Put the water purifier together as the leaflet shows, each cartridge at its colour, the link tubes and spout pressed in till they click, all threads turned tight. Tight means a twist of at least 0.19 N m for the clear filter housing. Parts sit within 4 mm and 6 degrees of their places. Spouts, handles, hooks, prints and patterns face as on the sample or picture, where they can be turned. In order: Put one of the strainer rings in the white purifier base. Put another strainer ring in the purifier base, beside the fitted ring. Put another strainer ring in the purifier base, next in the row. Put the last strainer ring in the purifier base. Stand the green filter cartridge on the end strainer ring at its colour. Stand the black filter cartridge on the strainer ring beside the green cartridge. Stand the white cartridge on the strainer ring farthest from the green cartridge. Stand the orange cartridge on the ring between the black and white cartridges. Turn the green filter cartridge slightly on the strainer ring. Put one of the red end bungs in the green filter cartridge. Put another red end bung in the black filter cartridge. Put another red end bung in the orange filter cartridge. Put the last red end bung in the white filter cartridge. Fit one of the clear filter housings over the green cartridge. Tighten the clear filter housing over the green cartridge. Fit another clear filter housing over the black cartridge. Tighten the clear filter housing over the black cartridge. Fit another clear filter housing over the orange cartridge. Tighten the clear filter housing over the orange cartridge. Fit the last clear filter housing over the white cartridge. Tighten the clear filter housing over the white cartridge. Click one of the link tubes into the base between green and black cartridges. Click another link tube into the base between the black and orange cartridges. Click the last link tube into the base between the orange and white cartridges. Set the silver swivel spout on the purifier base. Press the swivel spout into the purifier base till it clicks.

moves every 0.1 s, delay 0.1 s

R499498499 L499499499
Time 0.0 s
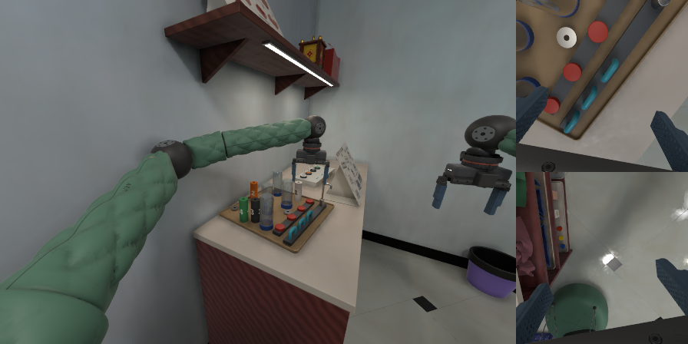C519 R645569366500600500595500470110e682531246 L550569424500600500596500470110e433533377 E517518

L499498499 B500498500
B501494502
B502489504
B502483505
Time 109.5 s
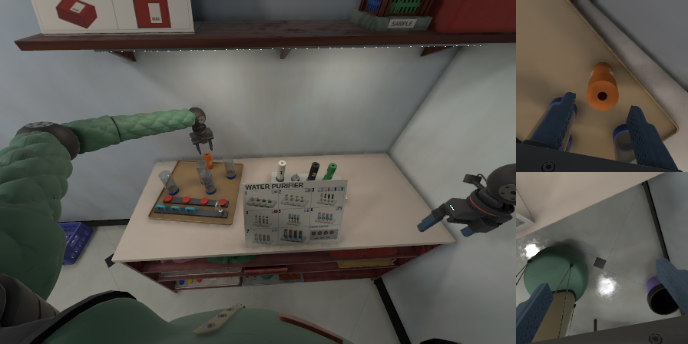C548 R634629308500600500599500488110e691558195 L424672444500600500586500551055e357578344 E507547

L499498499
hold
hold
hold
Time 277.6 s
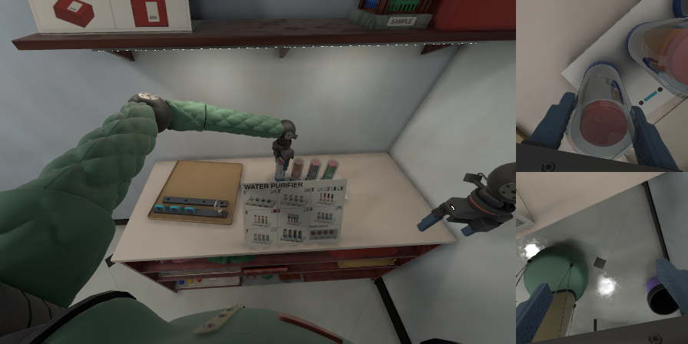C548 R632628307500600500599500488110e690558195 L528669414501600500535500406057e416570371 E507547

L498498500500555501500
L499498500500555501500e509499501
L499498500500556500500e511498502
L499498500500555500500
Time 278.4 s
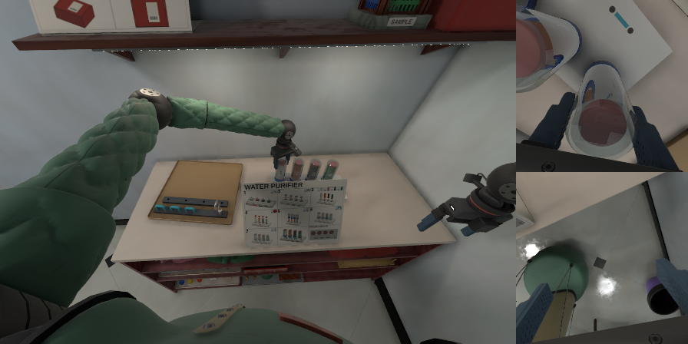C548 R632628307500600500599500488110e690558195 L528669415500600500406500466057e417568371 E507547

L499498499501510500500
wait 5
L498497499
hold
hold
L498497499501500500512
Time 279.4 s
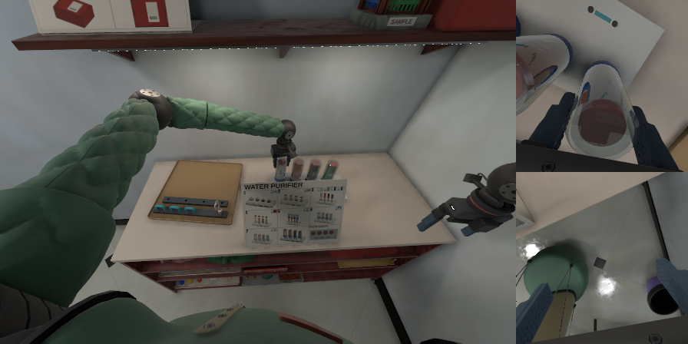C548 R632628307500600500599500488110e690558195 L528669414500600500402500481057e417568371 E507547

hold
hold
hold
L499499499500497500500
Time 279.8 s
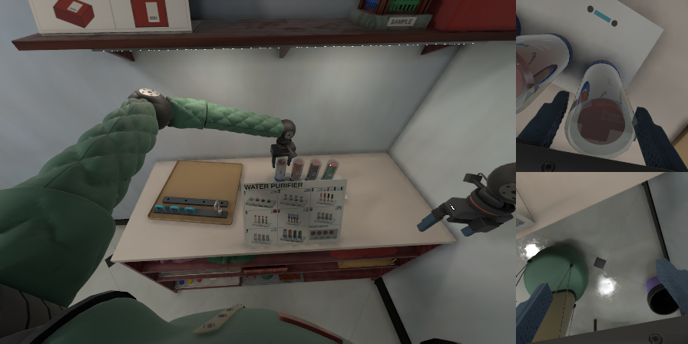C548 R632628307500600500599500488110e690558195 L528669415500600500402500481069e417567371 E507547

L499499499500486500500e508503501
L499499499500473500500
L499499499500460500500e506505500
L498499499500450500500
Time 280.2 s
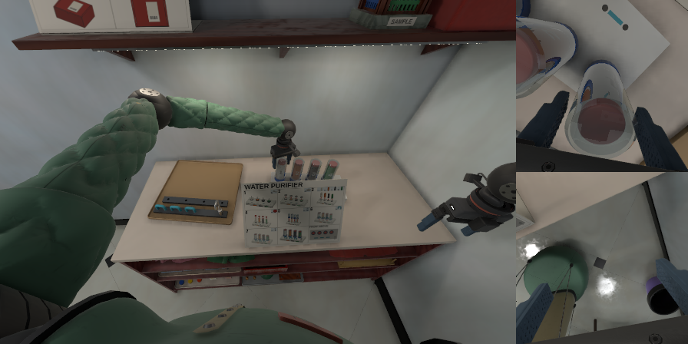C548 R632628307500600500599500488110e690558195 L528669414500600500416500446069e417568371 E507547

L498498499500446500500e505504500
L498499498500445500500
L499498498500445500500e506506500
L499498498500445500500
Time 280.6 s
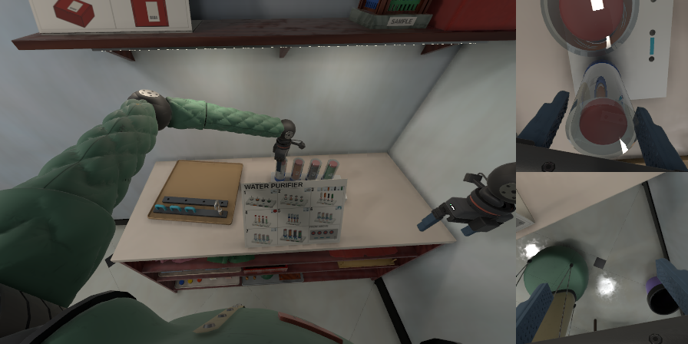C548 R632628307500600500599500488110e690558195 L527669414500600500481500402069e416569371 E507547

L499498499500444500500e506506500
L499499498500444500500
L500498498500445500500e507508500
L499499498500445500500
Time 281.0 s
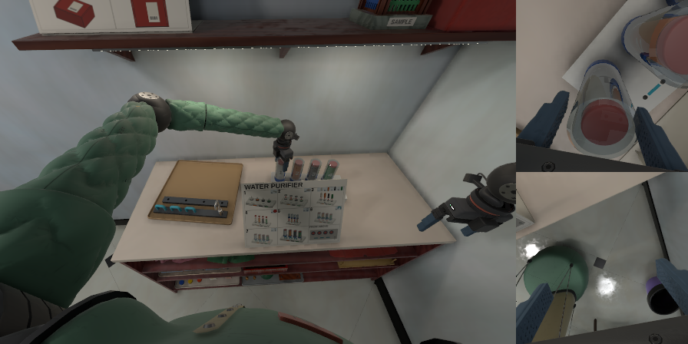C548 R632628307500600500599500488110e690558195 L527669414500600500560500420069e416570371 E507547

L499499499500446500500e506505500
L499499498500445500500
L500497499500445500500
L500499499500445500500e507507500
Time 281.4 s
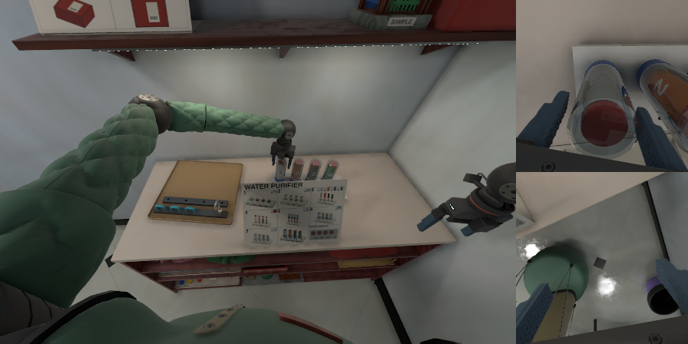C548 R632628307500600500599500488110e690558195 L528669414500600500599500490069e415572370 E507547

L500498500501445500500
L500498499501445500500
L499499499500445500500e505508499
L499499499500447500500
